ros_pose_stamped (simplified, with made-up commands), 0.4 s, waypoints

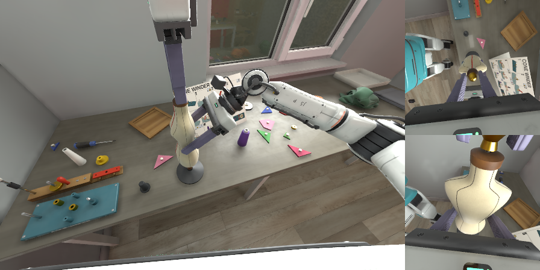R 432 37 1011, -13 75 -64, 99 17 0, 86. L 433 32 1179, 0 0 -100, 98 22 0, 37. Base. Camera 148 -5 1352, 66 -4 -75, -6 -100 0
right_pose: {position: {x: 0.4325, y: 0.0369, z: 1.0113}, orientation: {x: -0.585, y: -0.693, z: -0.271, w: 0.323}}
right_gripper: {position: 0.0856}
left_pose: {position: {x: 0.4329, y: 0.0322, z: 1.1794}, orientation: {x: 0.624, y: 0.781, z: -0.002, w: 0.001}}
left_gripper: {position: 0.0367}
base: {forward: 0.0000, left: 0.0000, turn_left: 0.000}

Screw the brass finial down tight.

right_pose: {position: {x: 0.4325, y: 0.0367, z: 1.0113}, orientation: {x: -0.585, y: -0.693, z: -0.271, w: 0.323}}
right_gripper: {position: 0.0758}
left_pose: {position: {x: 0.4328, y: 0.0321, z: 1.1793}, orientation: {x: 0.624, y: 0.781, z: -0.002, w: 0.001}}
left_gripper: {position: 0.0000}
